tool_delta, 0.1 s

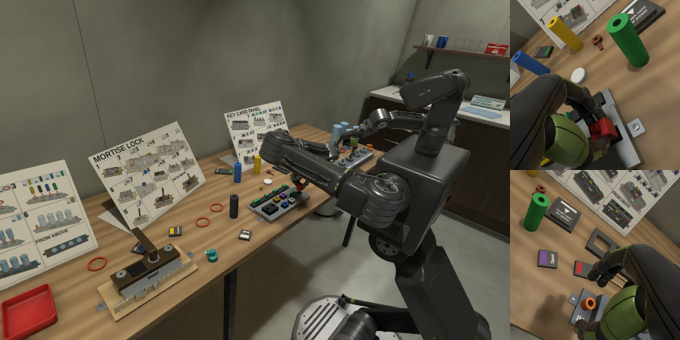R 453 540 1144, 0 100 -1, -71 1 70, 50, tips 15 14 124, 24 80 126, 6 80 125, -10 40 66, -21 39 60. L 243 639 1010, 0 100 0, 71 0 -71, 17, tips 15 -31 123, 24 -62 125, 7 -63 124, -10 -43 56, -22 -42 51. Base. Camera 703, 3 50 87, 100 -7 0

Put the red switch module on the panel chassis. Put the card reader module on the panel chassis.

R500500500500500500501t500500500i500501500m500501500r500500500l500500500 L499500500500500500485t503482494i499509497m499509496r500500500l500500500 B500500500
